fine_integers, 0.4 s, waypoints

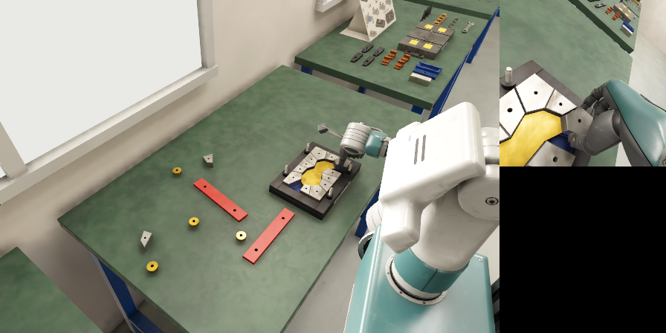R 198 -627 893, 8 -3 -100, -11 -99 2, 25, tips 16 19 124, 16 74 125, 7 45 63, -10 43 56, -22 42 51. Base. Camera 177 309 1696, 26 -67 -69, -92 -38 2
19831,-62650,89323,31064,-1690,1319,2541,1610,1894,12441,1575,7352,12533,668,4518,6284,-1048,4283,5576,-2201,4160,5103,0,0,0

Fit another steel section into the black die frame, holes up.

19871,-62633,88969,31055,-1696,1328,2352,1598,1789,12441,1548,7463,12534,670,4520,6276,-1071,4317,5550,-2138,4088,5122,7,-7,1
